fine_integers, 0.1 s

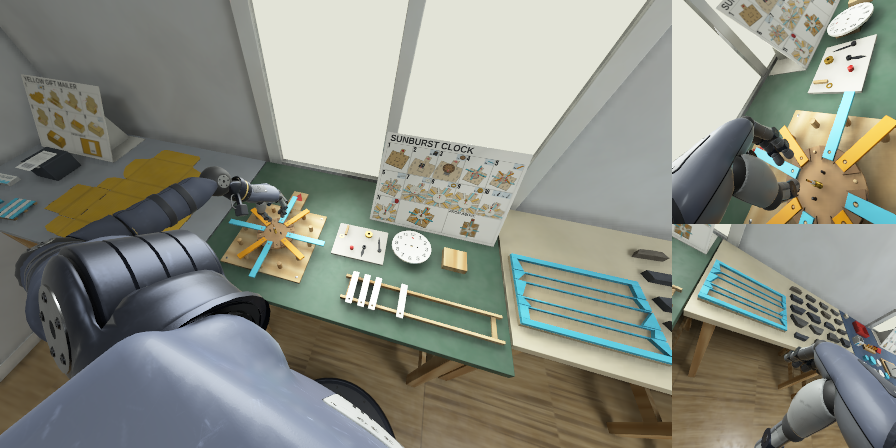R 351 -481 242, 0 0 -100, 100 0 0, 96, tips 15 -12 123, 21 106 124, 4 106 125, -13 107 122, -28 104 102. L 387 523 97, 5 -1 -100, -95 30 -5, 24, tips 15 -27 125, 24 -67 126, 6 -66 125, -10 -40 66, -21 -39 60. Base. Head 39 52. Camera 108 47 704, 48 39 -78, 63 -78 0
35071,-48102,24187,22208,22220,13,9600,1500,-1211,12304,2111,10572,12421,396,10638,12530,-1254,10677,12160,-2816,10442,10219,38673,52316,9744,-18402,25032,-514,2414,1460,-2734,12491,2377,-6679,12551,596,-6617,12522,-999,-4046,6590,-2117,-3888,5951,0,0,0,6824,8994

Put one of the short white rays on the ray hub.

35110,-48079,24184,22207,22222,11,9600,1492,-1200,12307,2112,10562,12425,393,10631,12533,-1256,10666,12164,-2816,10434,10224,39352,45896,10771,-16812,26256,-552,2443,1448,-2743,12493,2371,-6740,12550,596,-6609,12523,-1009,-4018,6536,-2085,-3880,5955,1,5,-2,6823,8994
